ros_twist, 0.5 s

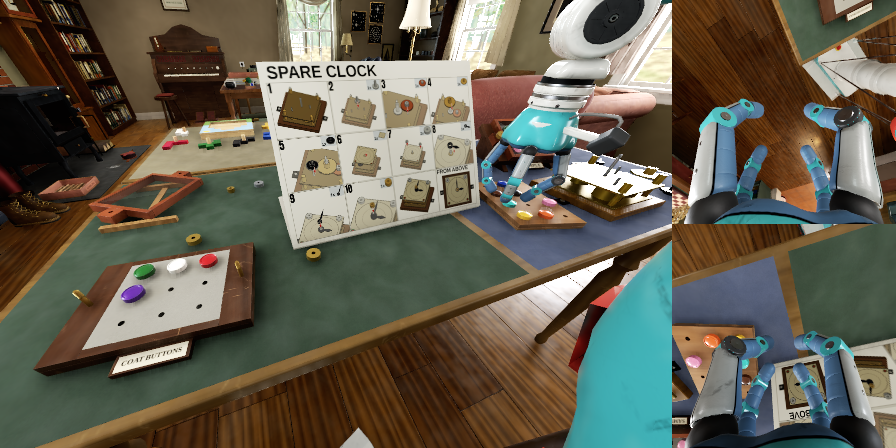R 240 -493 86, -1 0 -100, 98 22 0, 35, tips 0 -24 123, 24 0 123, 0 24 123, -24 0 123. L 375 333 335, 0 0 -100, 0 -100 0, 61, tips 0 37 123, 37 0 123, 0 -37 123, -37 0 123. Base. Head -37 37. Camera 146 -52 270, 64 -48 -60, -60 -80 0

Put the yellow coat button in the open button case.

right_twist: {linear: {x: -0.048, y: -0.129, z: -0.066}, angular: {x: 0.01, y: 0.00, z: -0.06}}
right_gripper: {position: 0.034}
right_thumb: {thumb_x: 0.000, thumb_y: 0.000, thumb_z: 0.000}
right_index: {index_x: 0.000, index_y: 0.000, index_z: 0.000}
right_middle: {middle_x: 0.000, middle_y: 0.000, middle_z: 0.000}
right_ring: {ring_x: 0.000, ring_y: 0.000, ring_z: 0.000}
left_twist: {linear: {x: 0.000, y: 0.000, z: 0.000}, angular: {x: 0.00, y: 0.00, z: 0.00}}
left_gripper: {position: 0.062}
left_thumb: {thumb_x: 0.000, thumb_y: 0.000, thumb_z: 0.000}
left_index: {index_x: 0.000, index_y: 0.000, index_z: 0.000}
left_middle: {middle_x: 0.000, middle_y: 0.000, middle_z: 0.000}
left_ring: {ring_x: 0.000, ring_y: 0.000, ring_z: 0.000}
cmd_vel: {linear: {x: 0.000, y: 0.000}, angular: {z: 0.000}}
head: {pan: 0.00, tilt: 0.00}
